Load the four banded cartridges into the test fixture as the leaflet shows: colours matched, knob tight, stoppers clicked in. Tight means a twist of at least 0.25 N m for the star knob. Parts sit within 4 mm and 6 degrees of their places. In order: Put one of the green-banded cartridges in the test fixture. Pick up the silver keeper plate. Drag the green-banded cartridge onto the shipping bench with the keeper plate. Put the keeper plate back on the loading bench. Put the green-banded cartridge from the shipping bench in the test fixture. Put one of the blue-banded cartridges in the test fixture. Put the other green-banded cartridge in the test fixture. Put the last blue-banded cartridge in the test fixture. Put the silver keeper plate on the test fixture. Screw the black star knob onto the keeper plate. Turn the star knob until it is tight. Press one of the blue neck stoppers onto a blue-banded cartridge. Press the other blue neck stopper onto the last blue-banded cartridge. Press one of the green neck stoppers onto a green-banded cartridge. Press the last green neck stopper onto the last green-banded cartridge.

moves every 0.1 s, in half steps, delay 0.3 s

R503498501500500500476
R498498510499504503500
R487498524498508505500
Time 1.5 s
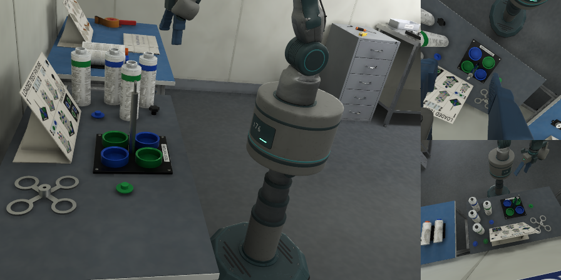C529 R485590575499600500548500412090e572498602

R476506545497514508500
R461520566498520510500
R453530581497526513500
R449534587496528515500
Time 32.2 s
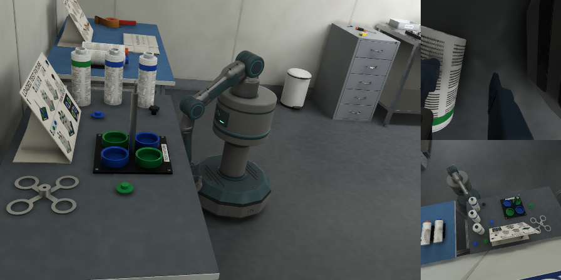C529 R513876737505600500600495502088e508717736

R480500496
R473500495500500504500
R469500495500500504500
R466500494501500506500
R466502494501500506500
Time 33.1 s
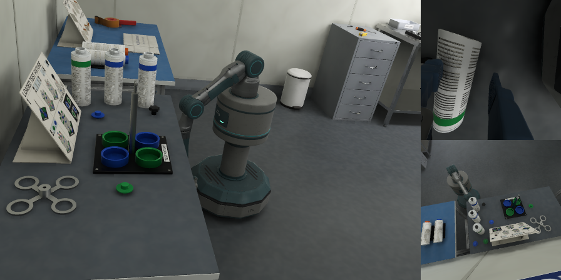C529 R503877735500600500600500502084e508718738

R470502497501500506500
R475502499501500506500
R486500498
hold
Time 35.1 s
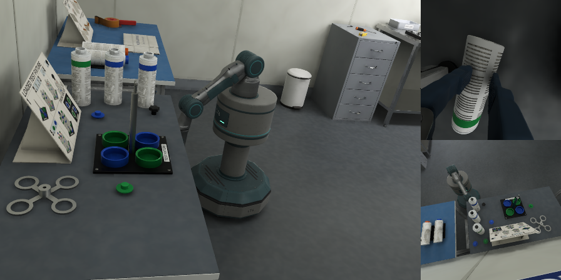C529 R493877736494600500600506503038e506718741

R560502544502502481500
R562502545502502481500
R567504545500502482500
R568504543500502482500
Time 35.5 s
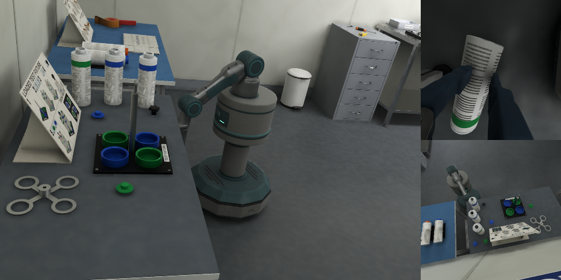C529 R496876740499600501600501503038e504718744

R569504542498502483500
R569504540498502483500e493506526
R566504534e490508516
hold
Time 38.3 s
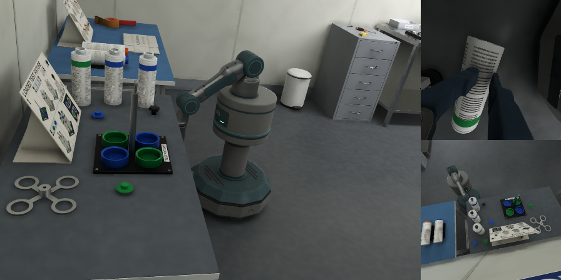C529 R501875744507600500600493504022e502717747

R516498501500500496496
R514498502
R514500502501500497496
R513502503501500497500
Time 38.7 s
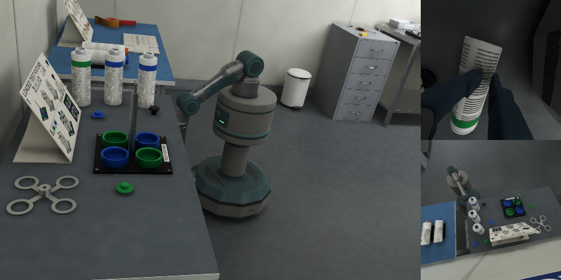C529 R504876745509600500600491503014e502717746

R512502501500500496500
R512502501
R512502501501500497500
R512502501501500497500
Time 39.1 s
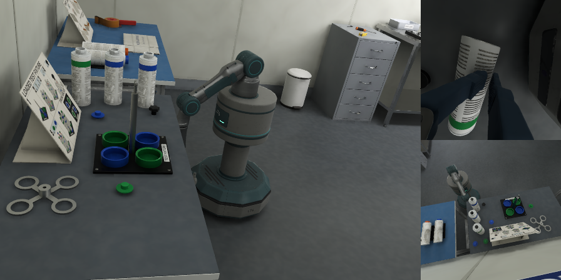C529 R507877745511599500599489503009e503718746

R507498501501500497503
R503498501502500499503
R502498499500500500497
R503498501
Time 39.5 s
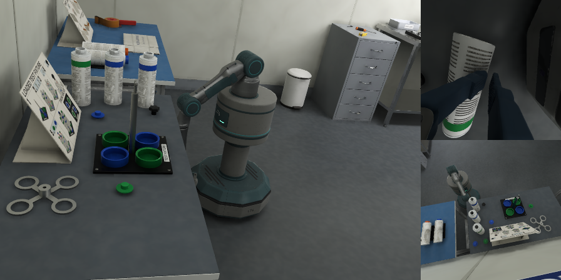C529 R509878745513599500599487503009e504719746

hold
hold
hold
hold
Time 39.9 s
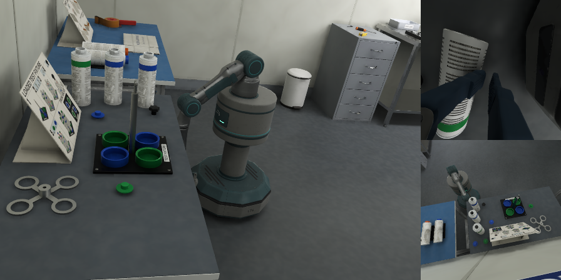C529 R509878745513599501599487503006e504719746

hold
hold
hold
hold
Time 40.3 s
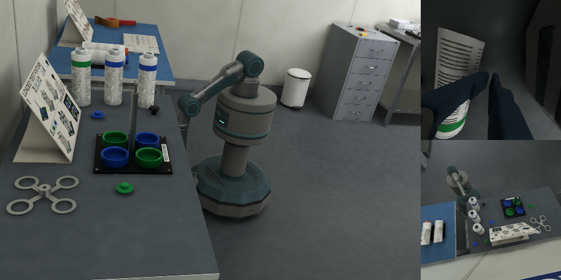C529 R509878745513599501599487503006e504719746

R502486499
R500476500500500500529
R497472499
R493474504500500500540
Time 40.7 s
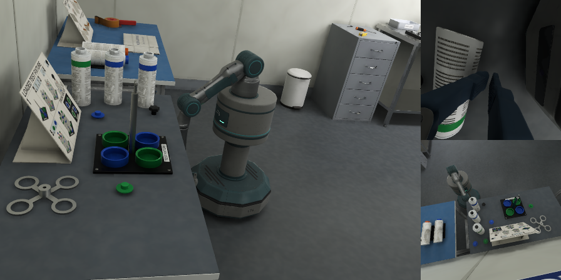C529 R509878745513599501599487503006e504718746

R483484520499500503540
R473494536499500507532
R472500543499500507500
R476500528498500505500
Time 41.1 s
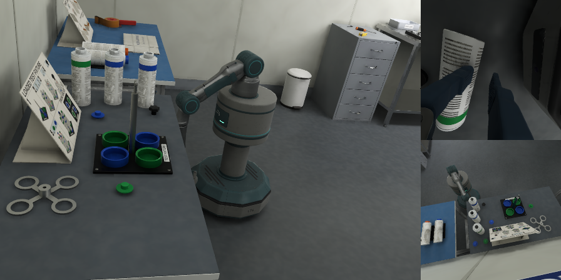C529 R507873745513599501599487503053e500714747

R483500511
R489502501
R493504499
R496510500
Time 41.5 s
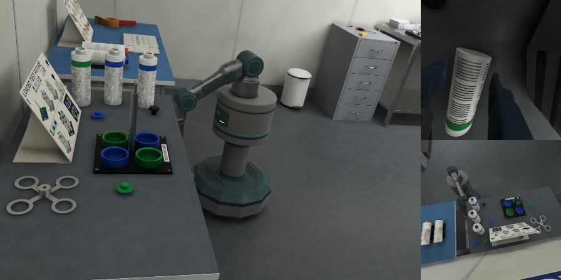C529 R501873752510600500599490503078e498715753

R496516500500500500494
R498514501
R498510501502500499488
hold
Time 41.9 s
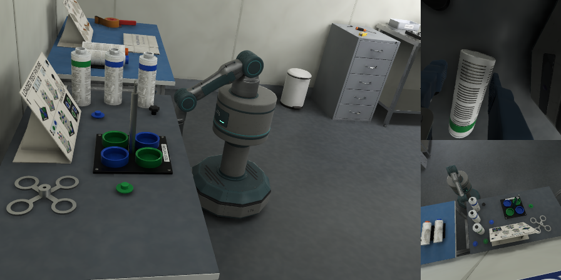C529 R499875752509600500600491503078e499717754

hold
hold
hold
R500498500500500500478
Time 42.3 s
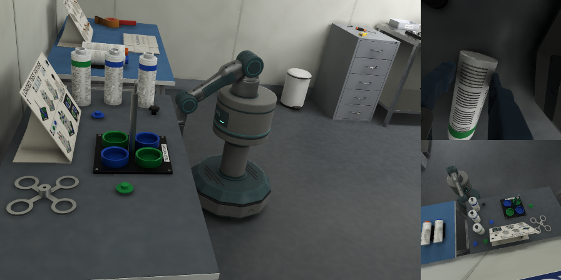C529 R499878752509600500600491503066e500719755

hold
hold
hold
hold
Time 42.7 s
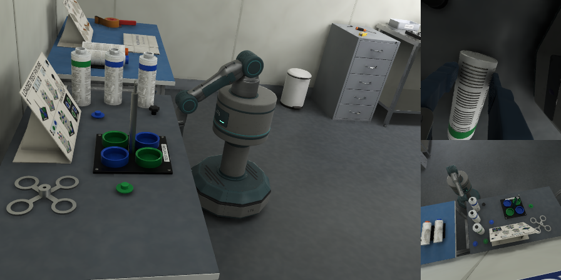C529 R498877752509600500600491503052e500719755

hold
R504502500500500500495
hold
hold
hold
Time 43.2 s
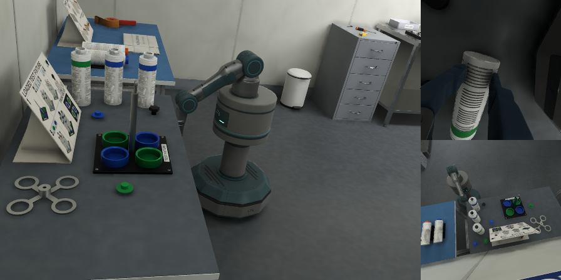C529 R498877752509600500600491503048e500718754

hold
R503498501500500500510
R504488500502498499506
R507474492500496496500
R513464480501494493500
R539464461504484489500
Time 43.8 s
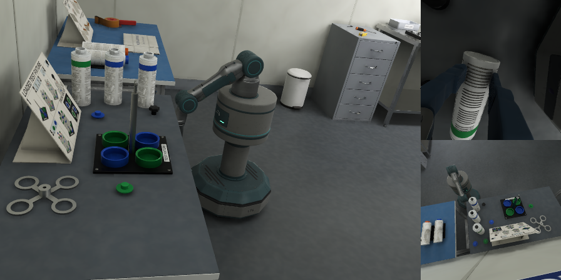C529 R499877752509600500600491503049e499718754

R563468442507474488500
R580478441511468490500
R583486446512464492500
R582494453513462496500
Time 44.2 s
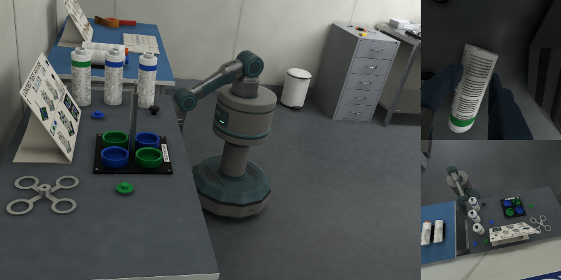C529 R504870746514599503598485512054e501711743

R573494453512464501500
R561488439507468505500
R548478421503472510500
R533468408498482510500
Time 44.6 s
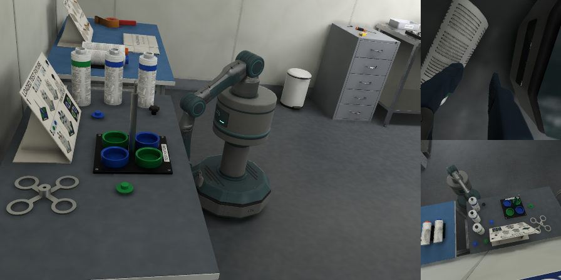C529 R521868734515597517591479535054e516711722

R519460406495492509500
R511452408495500509500
R505444411493504508500
R502430414492508506500
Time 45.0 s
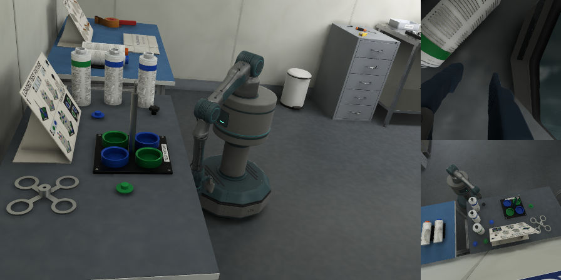C529 R531863716505598521585485550054e532705705

R502418419492510506500
R501410424492512506500
R501406430493514504500
R501402435492516502500
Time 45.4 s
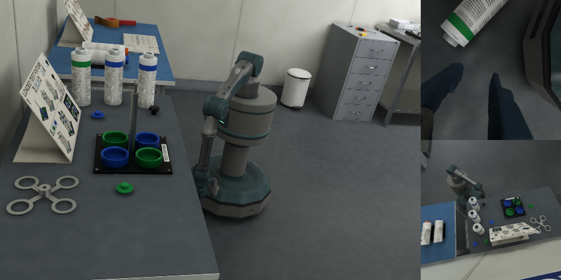C529 R532850696500599516587492548054e538690696

R500400437490516503500
R500396442490518503500
R501394448492518502500
R501392453492518502500
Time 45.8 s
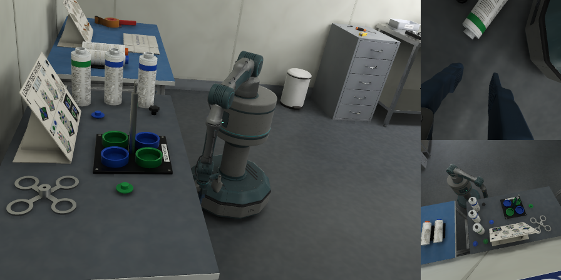C529 R532830681498599510592498538054e541670691

R500390455492520502500
R500388460489520501500
R499388462489520501500
R498388465489518501500
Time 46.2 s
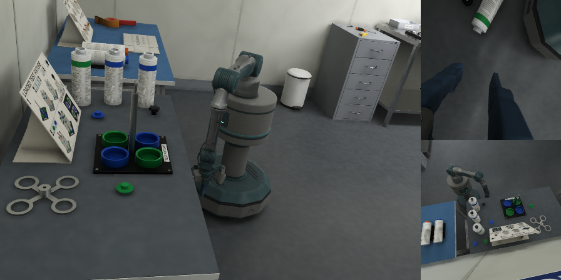C529 R532808670497600503597502526054e544649691

R498386468489518501500
R498384472489520501500
R497384475487520502500
R497384479487518500500
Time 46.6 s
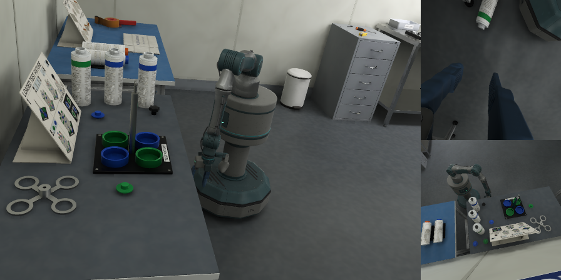C529 R532784662496600495599505511054e547627696

R494384483487518500500
R490382485487518500500
R488382486487518500500
R488382488485518501500
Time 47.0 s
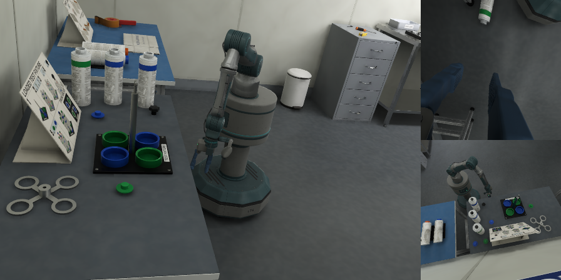C529 R531759656494599486600505496054e550607705

R488382493483516502500
R485382496483516502500
R481382498483516502500
R479382499483516502500
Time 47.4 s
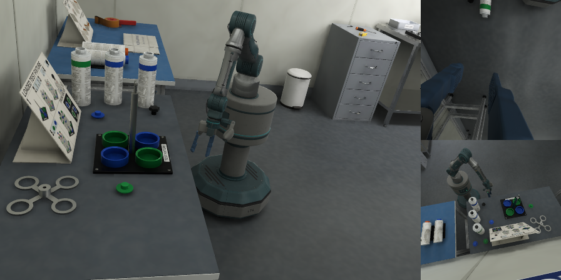C529 R529734654491597476598505482054e554590719

R479382502483516502500
R476382505482516504500
R476386510482514504500
R477396511482512504500
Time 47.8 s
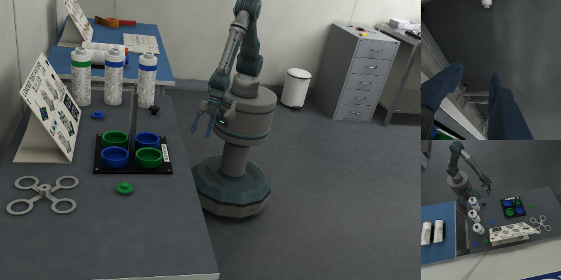C529 R525709653486593465595503470054e559576736

R478408511484512503500
R480424510487510504500
R484438508490508503500
R492462506495504503500
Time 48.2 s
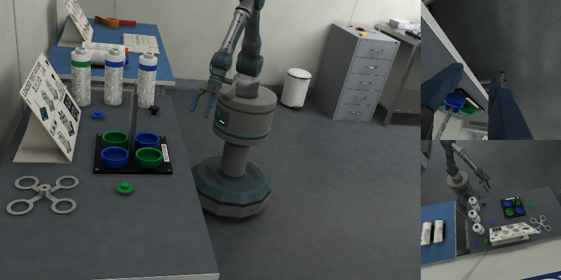C529 R520686655480587455592501460054e564568752

R497484504
hold
hold
B501501500
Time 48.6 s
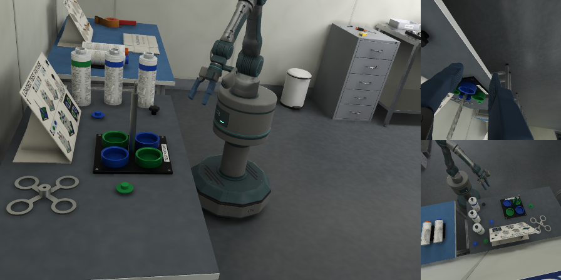C529 R517675656476584451590500456054e566566757

B502506500
B504512500
B507519500
B510525500
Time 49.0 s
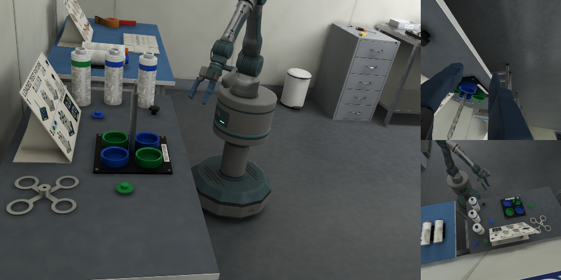C529 R517675656476584451590500456054e566566756

B512532500
B514538500
B516543499
B518548499
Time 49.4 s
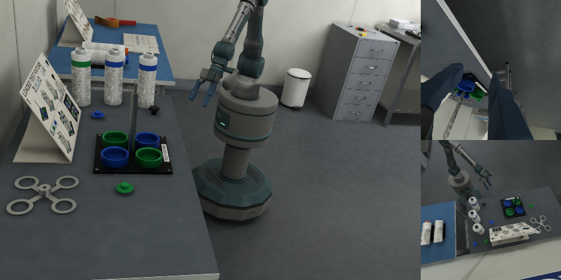C529 R518675647476584451590500456054e568566745

B520552500
B521557500
B522560500
B523563500
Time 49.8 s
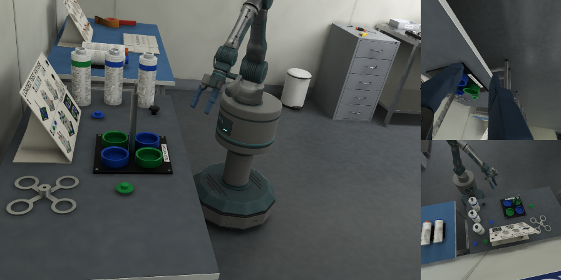C529 R521675627476584451590500456054e571566724

B525566499
B526568499
B526569500
B525569500
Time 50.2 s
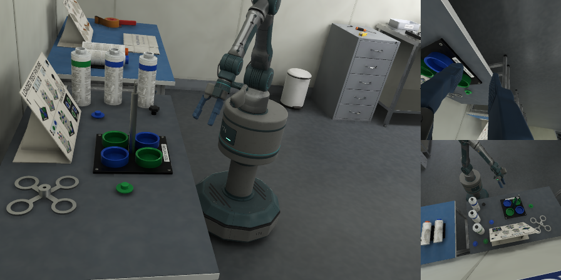C529 R525675599476584451590500456054e575566696

B526569499
B526568499
B525567500
B524565500
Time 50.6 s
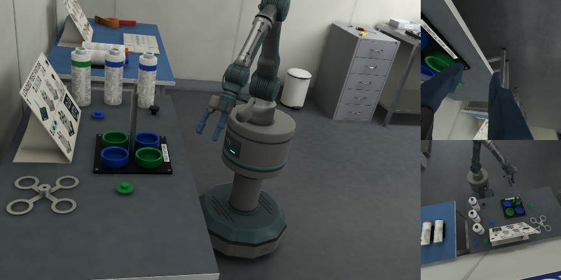C529 R529675568475584451590500455054e579566665

B523563500
B522559500
B521555499
B519551499
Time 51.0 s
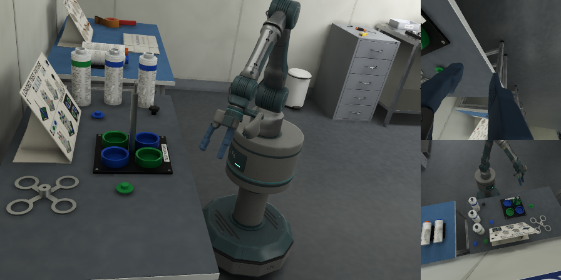C529 R533675538475584451589500455054e584566635

B517547500
B515541500
B513535500
B511529500
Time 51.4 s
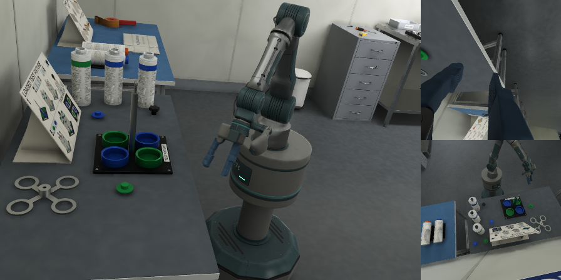C529 R536675513475584451589500455054e587566612

B509523500
B507517500
B504510500
hold
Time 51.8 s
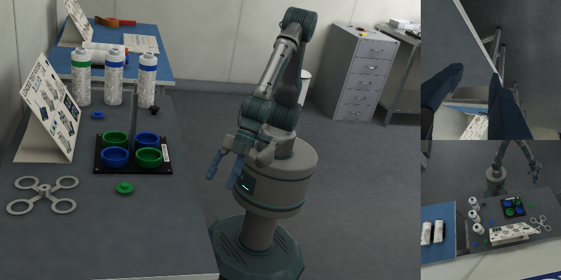C529 R539675498475584451589500455054e589566598

hold
hold
hold
hold
